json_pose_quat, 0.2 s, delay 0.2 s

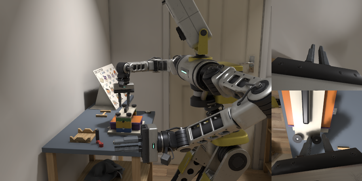R 362 -317 111, 1 0 -100, 100 3 1, 33. L 429 369 169, 100 0 0, 0 0 100, 13. Base. Camera 457 1155 511, -11 -97 -21, -99 11 -2
{"right": {"position": [0.362, -0.317, 0.111], "rotation": [0.002, 0.695, 0.719, 0.002], "gripper": 0.033}, "left": {"position": [0.429, 0.369, 0.169], "rotation": [0.499, 0.499, 0.501, 0.501], "gripper": 0.013}, "base": [0.000, 0.000, 0.000]}

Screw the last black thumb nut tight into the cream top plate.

{"right": {"rotation": [-0.002, 0.858, 0.514, 0.002], "gripper": 0.002}}
